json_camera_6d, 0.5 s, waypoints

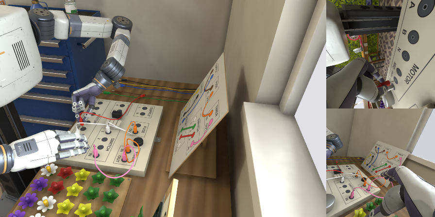R -260 109 639, 21 36 91, 84 -54 2, 96, tips 15 -12 123, 21 106 124, 4 106 125, -13 107 122, -28 104 102. L -306 39 924, -8 97 -25, 98 4 -18, 1, tips 17 -34 124, 16 -56 125, 7 -45 62, -10 -43 56, -22 -42 51. Base. Camera 661, 2 -80 -60
{"right": {"position": [-0.260, 0.109, 0.639], "rotation": [-0.501, -0.759, 0.416, 0.839, -0.544, 0.019], "gripper": 0.096, "thumb": [0.015, -0.012, 0.123], "index": [0.021, 0.106, 0.124], "middle": [0.004, 0.106, 0.125], "ring": [-0.013, 0.107, 0.122], "little": [-0.028, 0.104, 0.102]}, "left": {"position": [-0.306, 0.039, 0.924], "rotation": [0.164, 0.258, 0.952, 0.983, 0.036, -0.179], "gripper": 0.001, "thumb": [0.017, -0.034, 0.124], "index": [0.016, -0.056, 0.125], "middle": [0.007, -0.045, 0.062], "ring": [-0.010, -0.043, 0.056], "little": [-0.022, -0.042, 0.051]}, "base": [0.000, 0.000, 0.000]}

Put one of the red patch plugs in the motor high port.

{"right": {"position": [-0.260, 0.109, 0.639], "rotation": [-0.501, -0.759, 0.416, 0.839, -0.544, 0.019], "gripper": 0.096, "thumb": [0.015, -0.012, 0.123], "index": [0.021, 0.106, 0.124], "middle": [0.004, 0.106, 0.125], "ring": [-0.013, 0.107, 0.122], "little": [-0.028, 0.104, 0.102]}, "left": {"position": [-0.304, 0.047, 0.930], "rotation": [0.157, 0.258, 0.953, 0.984, 0.044, -0.174], "gripper": 0.000, "thumb": [0.016, -0.047, 0.120], "index": [0.018, -0.043, 0.120], "middle": [0.007, -0.045, 0.062], "ring": [-0.011, -0.043, 0.056], "little": [-0.021, -0.041, 0.051]}, "base": [0.000, 0.000, 0.000]}
